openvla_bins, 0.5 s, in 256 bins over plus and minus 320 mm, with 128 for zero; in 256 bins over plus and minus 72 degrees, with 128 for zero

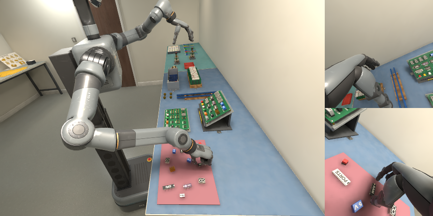R 188 255 700, 12 82 56, 99 -11 -6, 28, tips 17 16 124, 26 77 125, 6 44 75, -13 40 66. L 131 -430 942, 12 82 56, -97 22 -11, 96, tips 17 13 122, 29 -106 123, 6 -107 125, -18 -107 121. Base. Camera 1509, -12 -82 -56

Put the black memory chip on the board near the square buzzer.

129 133 132 128 127 127 62 128 130 128 128 126 128 128 128 128 128 128 128 128 128 128 128 128 128 255 128 128 128 128 128 128 128 128 128 128 128 128 128 128 128
